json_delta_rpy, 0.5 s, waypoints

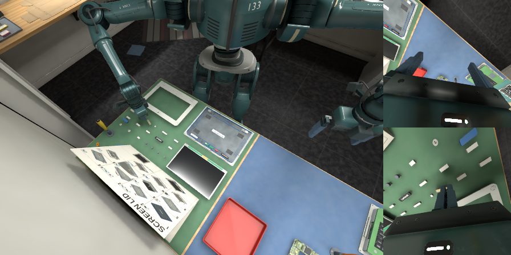R 363 -358 50, 0 -3 -100, -71 -71 2, 4. L 436 368 292, 0 0 -100, 0 100 0, 110. Base. Camera 755 20 802, -45 -15 -88, -23 97 -4

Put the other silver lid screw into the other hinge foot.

{"right": {"position": {"x": -65.5, "y": 184.4, "z": -2.7}, "rotation": {"roll": -1.2, "pitch": 1.6, "yaw": 12.3}, "grip": 0.04}, "left": {"position": {"x": 0.0, "y": 0.0, "z": -0.1}}}
